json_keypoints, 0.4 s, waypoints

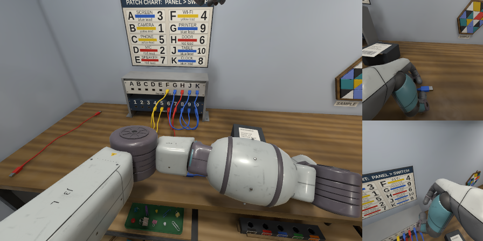R 838 -132 501, 41 34 -84, 64 -77 0, 14, tips 24 34 133, 26 82 136, 9 54 93. L 525 -476 0, -1 -56 -83, -100 -1 1, 14, tips 24 -34 133, 26 -83 135, 9 -54 93. Base. Head -5 34. Camera 263 -8 460, 83 -7 -56, -9 -100 0
{"right": {"points": [788.4, -172.9, 602.1, 827.4, -118.6, 501.0, 848.9, -144.4, 501.0], "thumb": [24.0, 34.5, 133.1], "index": [25.6, 82.5, 135.6], "middle": [8.5, 54.5, 92.9]}, "left": {"points": [525.5, -408.1, 98.8, 507.7, -475.9, -0.1, 541.5, -475.6, -0.6], "thumb": [24.2, -34.3, 132.9], "index": [25.9, -82.5, 134.9], "middle": [8.9, -54.5, 92.6]}, "base": [0.0, 0.0, 0.000], "head": [-0.086, 0.592]}

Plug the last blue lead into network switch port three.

{"right": {"points": [788.6, -172.6, 602.1, 827.9, -118.6, 501.0, 849.1, -144.2, 501.1], "thumb": [23.9, 35.1, 133.1], "index": [25.2, 81.7, 135.4], "middle": [8.3, 54.5, 93.3]}, "left": {"points": [526.7, -408.0, 95.0, 509.4, -476.1, -3.7, 543.3, -475.6, -4.2], "thumb": [23.9, -33.5, 132.9], "middle": [8.9, -54.6, 92.2]}, "head": [-0.085, 0.592]}
